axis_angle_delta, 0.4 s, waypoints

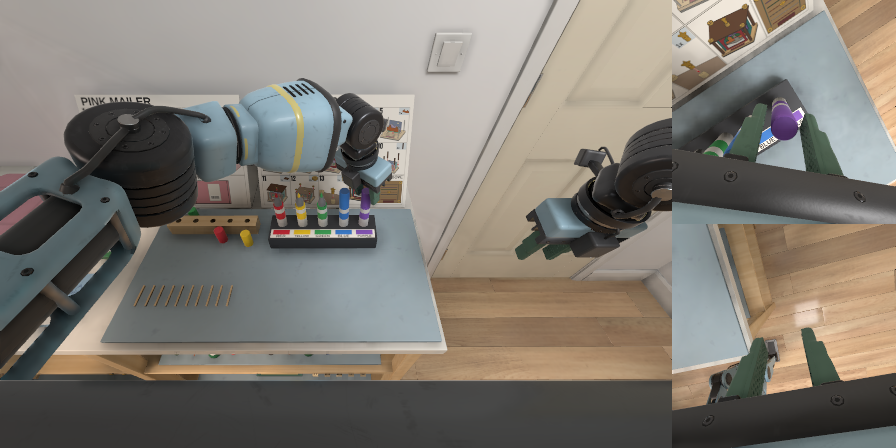R 397 -332 1017, 17 0 -99, 0 -100 0, 36. L 599 -71 953, 18 -19 -97, -71 -71 0, 36. Base. Head 0 50. Camera 139 0 1396, 64 0 -77, 0 -100 0

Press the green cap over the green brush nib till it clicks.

right position: 0.0 0.0 0.1; rotation: 0.56 -0.80 -0.20 0.1
left position: 0.0 0.4 2.3; rotation: 0.75 0.65 0.13 0.3
base: 0.0 0.0 0.0
